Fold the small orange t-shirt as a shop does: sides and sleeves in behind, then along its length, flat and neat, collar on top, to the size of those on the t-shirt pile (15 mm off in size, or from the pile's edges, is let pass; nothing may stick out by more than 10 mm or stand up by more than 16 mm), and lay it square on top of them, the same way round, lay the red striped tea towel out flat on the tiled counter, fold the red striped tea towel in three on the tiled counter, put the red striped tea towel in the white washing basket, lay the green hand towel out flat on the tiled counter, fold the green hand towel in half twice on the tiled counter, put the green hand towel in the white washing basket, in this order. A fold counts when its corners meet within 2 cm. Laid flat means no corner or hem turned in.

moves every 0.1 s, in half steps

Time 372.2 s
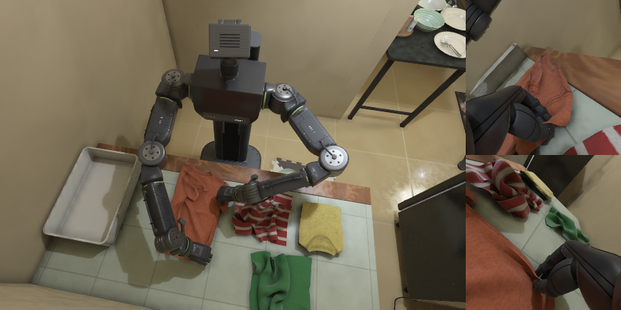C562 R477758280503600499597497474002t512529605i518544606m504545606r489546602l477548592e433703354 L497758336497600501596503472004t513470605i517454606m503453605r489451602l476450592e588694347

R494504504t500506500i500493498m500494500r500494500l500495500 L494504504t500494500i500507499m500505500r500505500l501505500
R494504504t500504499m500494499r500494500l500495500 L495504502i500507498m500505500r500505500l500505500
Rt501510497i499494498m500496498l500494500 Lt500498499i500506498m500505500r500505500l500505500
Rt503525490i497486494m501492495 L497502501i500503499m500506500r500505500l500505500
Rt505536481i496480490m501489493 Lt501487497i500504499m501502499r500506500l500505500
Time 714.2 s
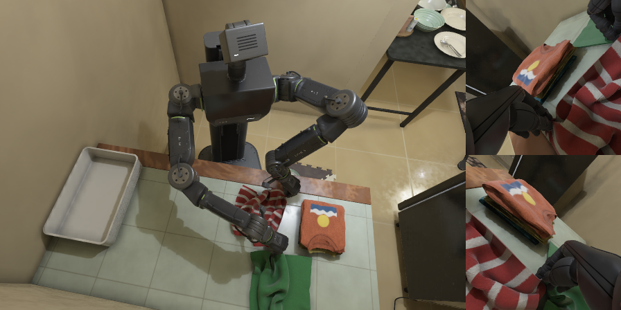C562 R546751289501600500595499468000t505544602i517535603m501549608r489538602l477540592e461707336 L560749336499600500412499548000t513465606i519454607m503461605r489462603l476460591e588653372

R497490503
hold
hold
hold
R490484502499502497500 L494482504499500497500
R481468503497504497500 L489466506498498495500e476470509
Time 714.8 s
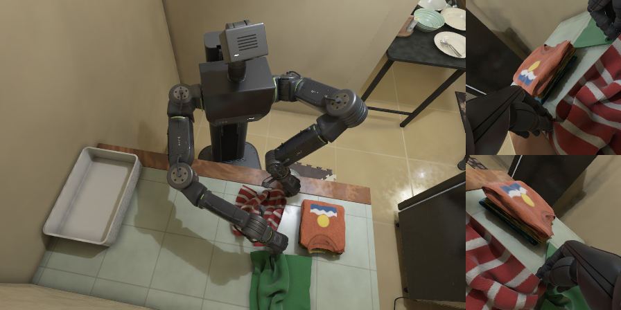C562 R545749289502600499595498468000t505544602i517535603m501549608r489538602l477540592e460707336 L560748336500600500412500548000t513465606i519454607m503461605r489462603l476460591e588653372

R472452503498504495500 L483450508496498494500e460454518
R467446506499504493500 L479444508497496492500e459452519
R463442504499504493500 L480440507495496491500e467458521
R463440504497506492500 L482438506495496491500e473462523
R463436504497506492500 L485436504496498489500e468456530
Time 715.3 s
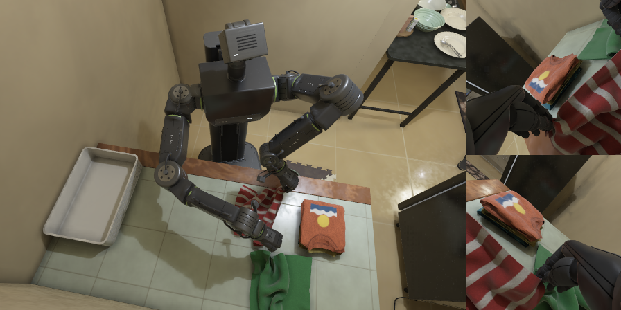C562 R538738289507600497593493464000t505544602i517535603m501549608r489538602l477540592e451703335 L556736337505600497411506546000t513465606i519454607m503461605r489462603l476460591e581644377

R461432505497508492500 L488432503496498489500e461452535
R457428508496510489500 L491430501492506488500e467452540
R455426509494516489500 L494428499490514487500e479458543
R453424508491520485500 L497428497489520485500
R451422507489524485500 L498426495487524484500
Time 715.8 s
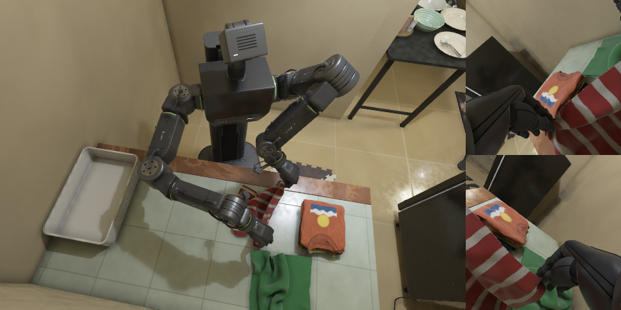C562 R529722290514599491588483455000t505544602i517535603m501549608r489538602l477540592e438698336 L555721336514598490416517552000t513464606i519454607m503461605r489462603l476460591e575634386

R450420509488526482500 L498426490487524484500
R448420510488526482500e436476518 L497426488487524484500
R450420511488526482500e439476522 L497426488487526484500
R450418511488526482500e442474523 L497426486486526483500
R451420512489528480500 L497426486486526481500
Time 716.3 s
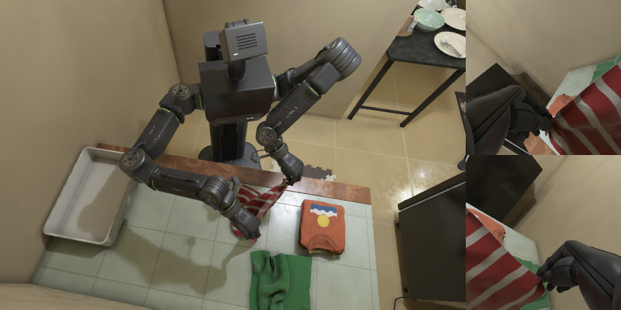C562 R519705292525595479574468442000t505544602i517535603m501549608r489538602l477540592e425693341 L554705333523595477430532564000t513464605i519454607m503461604r489462603l476460591e576628395

R454418515486528481500 L498424484486526483500
R458420517486528483500i498486492 L500424485485526485500
R461420516484530487500 L500424485483528488500e521488548
R464422517485530489500 L502424486483528488500e532494542
R466422518484532491500 L503424484482528490500e541502537
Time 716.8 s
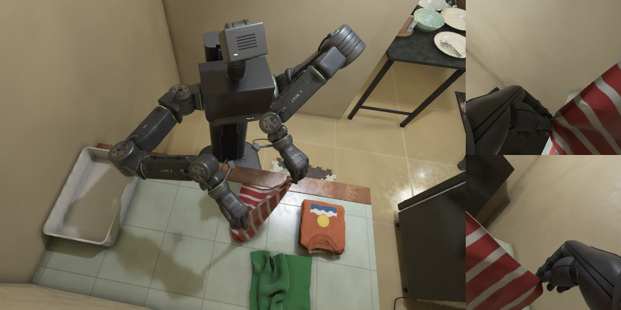C562 R511689295529588463556453432000t505545602i517536603m501549608r489538602l477540592e417688345 L553689328526589462447546572000t513464605i519454607m503462604r489462603l476460591e580625405

R467424521483530493500 L503426482482526492500
R469426522483530493500 L503428482482526492500
R471428522483530493500e495460511 L503430482483526493500e548514520
R473430523483530493500e494446515 L503430482483526493500e556522511
R476432525483528493500e494436519 L504432480483524493500e563530501
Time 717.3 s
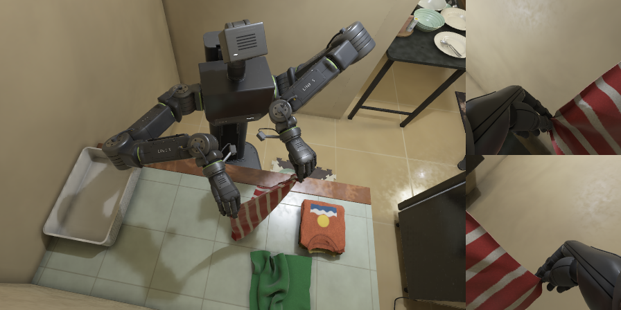C562 R504673299524581447538442428000t505545602i517536603m501549608r489538602l477540592e415680347 L553674323522582447464557574000t513464605i519453607m504465602r489462603l476460591e589627411

R479436524485526494500e498436521 L504434480483524493500e563536496
R482438523485526494500e500438520 L504438480483522493500e558538492
R482442523487526494500e504440521 L504442480485522494500e555540489
R483444523488524493500e506440522 L504444480485520494500e551538487
R486448522489522495500e504432530 L506448481487520494500m500504498e541532491
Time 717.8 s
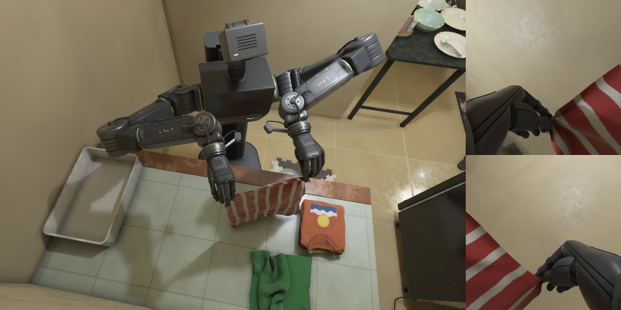C562 R501661303518575436521433429000t505545602i517536603m501549608r489538602l477540592e415667351 L553661319517575436479566572000t513463605i519453607m504465602r489462603l476460591e601634410

R489452521489520495500e505422539 L505452483487518494500e537530490
R489456519491518496500e504422545 L504456485489516495500e533530488
R489470515493514497500e503444534 L505470489e524524489
R492484508 L504484495496506500500
hold
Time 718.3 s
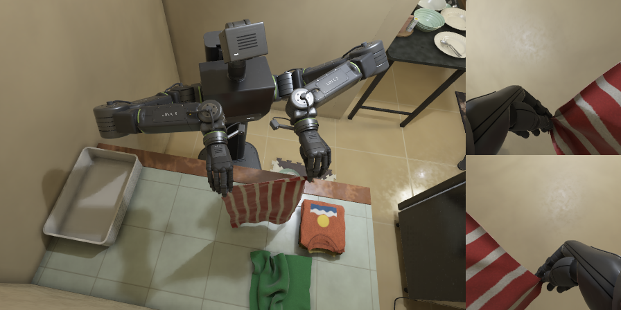C562 R499654306513570430512429431000t505545602i517537604m501549608r489538602l477540592e416654358 L553654316513571431487571570000t514464605i519453607m505465603r489462603l476460591e606638408

hold
hold
hold
hold
hold
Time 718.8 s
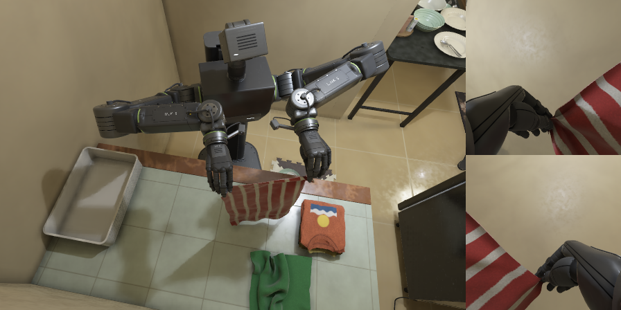C562 R499654306513570430512429431000t505545602i517537604m501549608r489538602l477540592e416654359 L553654316512571430487571569000t514464605i519453607m505465603r489462603l476460591e607639408

hold
hold
hold
hold
hold
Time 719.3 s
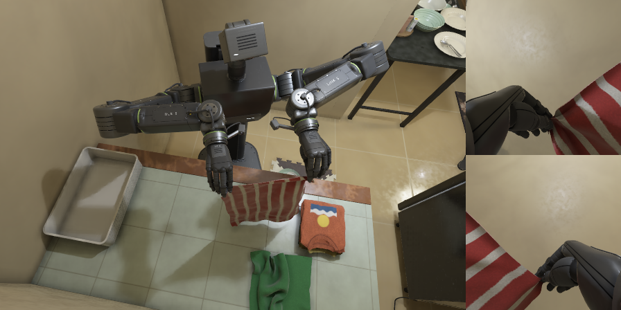C562 R499654306513570430512429431000t505545602i517537604m501549608r489538602l477540592e416654359 L553654316512571430487571569000t514464605i519453607m505465603r489462603l476460591e607639408

hold
hold
hold
hold
hold
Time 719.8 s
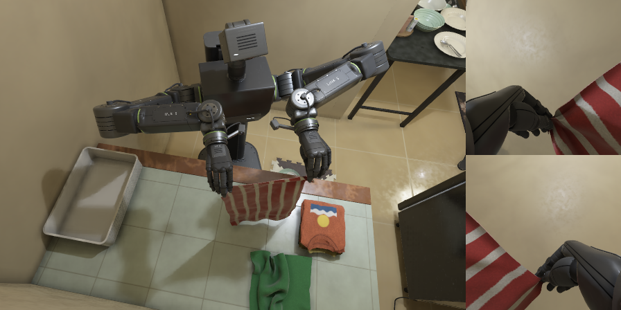C562 R499654306513570430512429431000t505545602i517537604m501549608r489538602l477540592e416654359 L553654316512571430487571569000t514464605i519453607m505465602r489462603l476460591e607639408

hold
hold
hold
hold
hold
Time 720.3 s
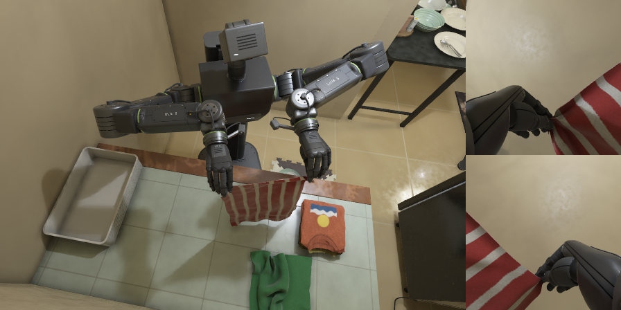C562 R499654306513570430512429431000t505545602i517537603m501549608r489538602l477540592e416654359 L553654316512571430487571569000t514464605i519453607m505465602r489462603l476460591e607639408

hold
hold
hold
hold
hold
hold
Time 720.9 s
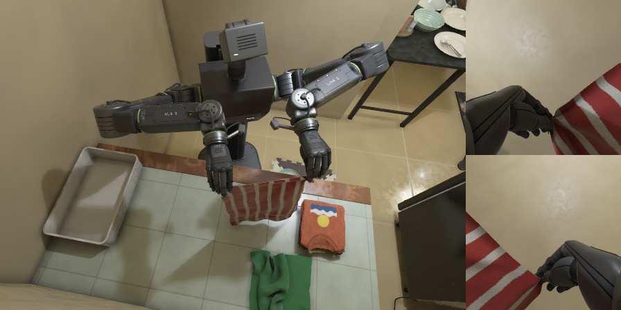C562 R499654306513570430512429431000t505545602i517537603m501549608r489538602l477540592e416654359 L553654316512571430487571569000t514464605i519453607m505465602r489462603l476460591e607639408

hold
hold
R497496501 L502498501
R497486501e500488500 L502488501e501488498
R497468501e500470500 L504470502e501470498
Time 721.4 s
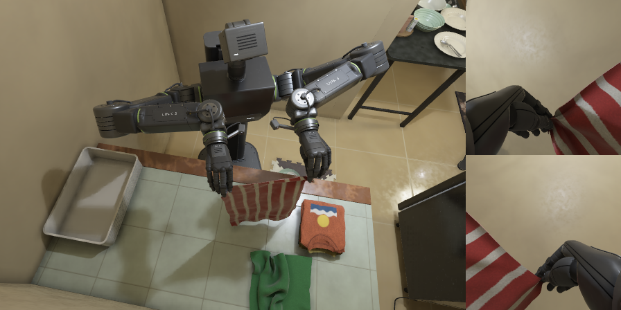C562 R499653306513570430512429431000t505545602i517537603m501549608r489538602l477540592e416653359 L553653316512571430487571570000t514463605i519453607m505465602r489462603l476460591e607638408

R497450501e500454500 L504452502e501454498
R499438502e502446501 L503438503e500446500
R499434502e502444501 L503436503e500446500
R497440501e500446500 L504442502e501448498
R497444501e500448500 L502444501e501448498
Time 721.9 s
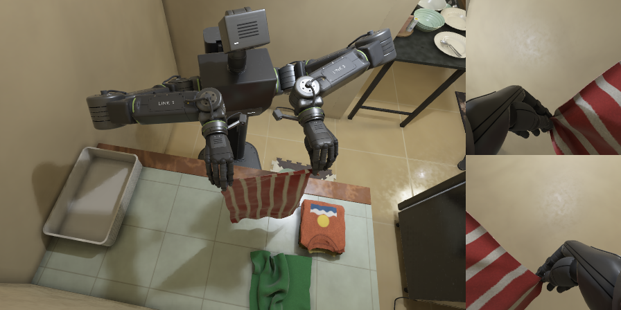C562 R499641306513570430512429431000t505545602i517536603m501549608r489538602l477540592e416642359 L553641316512571430487571570000t514463605i519453607m505465602r489462603l476460591e606628408

R497448501e498450499 L502450501e502450496
R497458501e499454497 L502460501e502452496
Re497468497 L504476502e502466494
Le502484496
hold
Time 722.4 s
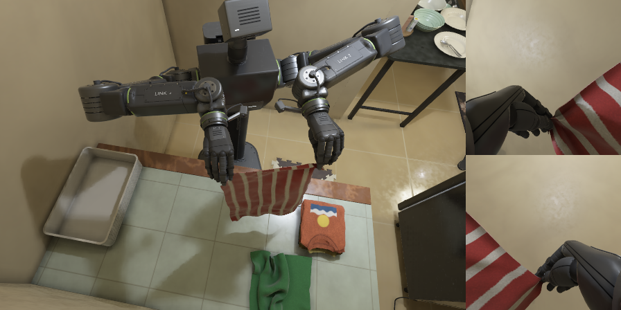C562 R499634306513570430512429431000t505545602i517536603m501549608r489538602l477540592e416634359 L553634316512571430487571569000t514464605i519453607m505465602r489462603l476460591e607619408

hold
hold
hold
hold
R497498501 B498500495
B492501482
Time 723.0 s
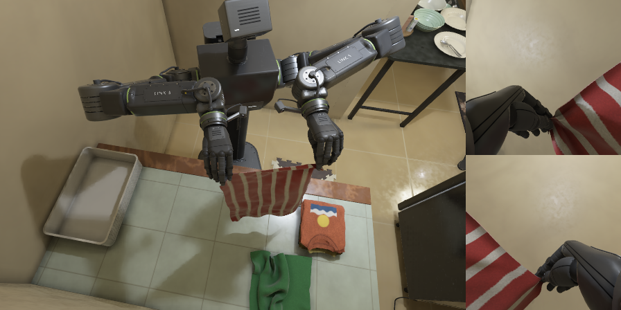C562 R498634306512571430511429430000t505545602i517536603m501549608r489538602l477540592e415634360 L552634315511571430488571570000t514464605i519453607m505465602r489462603l476460591e606619408

B485503466
B479505451
L500496511 B474506440
B471507434
B472507434
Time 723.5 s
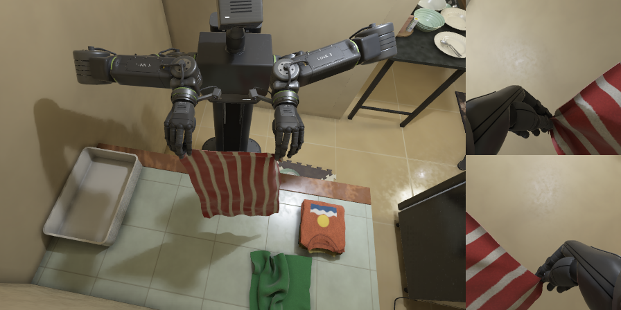C562 R471634324497570429497429430000t505545602i517537604m501549608r489538602l477540592e403634390 L526634322497571429503571570000t514463605i519453607m505465602r489462603l476460591e600619401

B474506438
B478505447
B483504461
B490502478
hold
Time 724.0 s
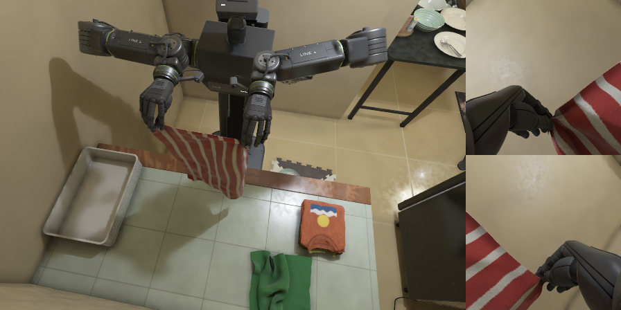C562 R456634340487570430486429431000t505545602i517537604m501549608r489538602l477540592e397634418 L510634329486570430513571569000t514463605i519453607m505466602r489462603l476460591e593619395

hold
hold
hold
hold
hold
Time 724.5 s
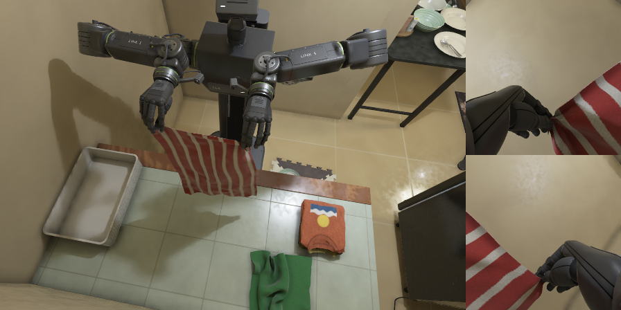C562 R456634339487570430487429431000t505545602i517537604m501549608r489538602l477540592e397634418 L510634328486571431513571569000t514463605i519453607m505466602r489462603l476460591e593619395

hold
hold
hold
R501498503500500500500 L501498503500500500500
R500498504 L500498504
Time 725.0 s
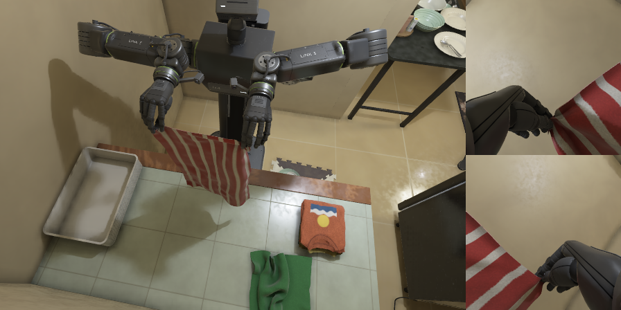C562 R456634339487570430486429431000t505545602i517537604m501549608r489538602l477540592e397634418 L510634328486571431513571569000t514463605i519453607m505466602r489462603l476460591e593619395

hold
hold
hold
hold
hold
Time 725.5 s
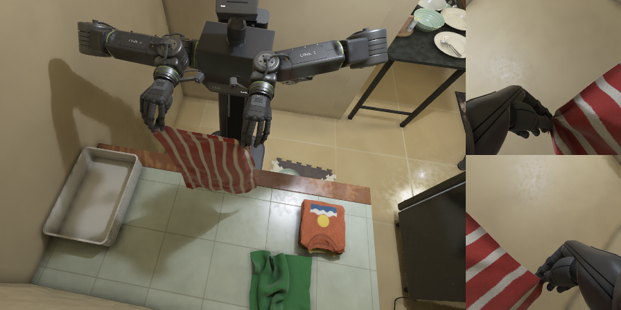C562 R456634339487570430486429431000t505545602i517537604m501549608r489538602l477540592e397634418 L510634329486571430513571569000t514463605i519453607m505466602r489462603l476460591e593619396

hold
hold
hold
hold
hold
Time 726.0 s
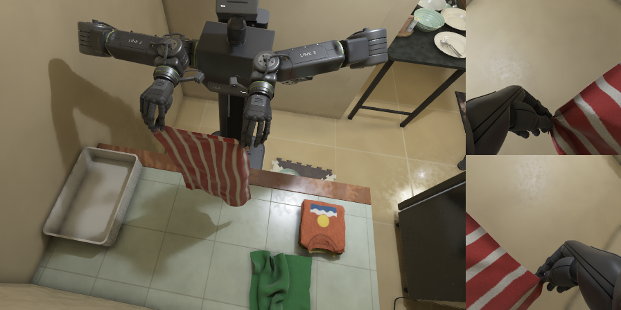C562 R456634339487570430486429431000t505545602i517537604m501549608r489538602l477540592e397634418 L510634329486570430513571569000t514463605i519453607m505466602r489462603l476460591e593619396

hold
hold
hold
hold
hold
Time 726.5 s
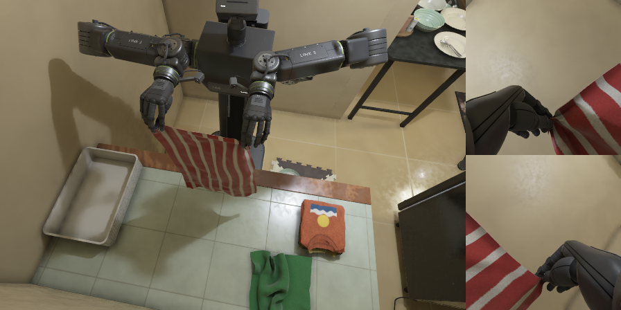C562 R456634339487570430486429431000t505545602i517537604m501549608r489538602l477540592e397634418 L510634329486570430513571569000t514463605i519453607m505466602r489462603l476460591e593619396

hold
hold
hold
hold
hold
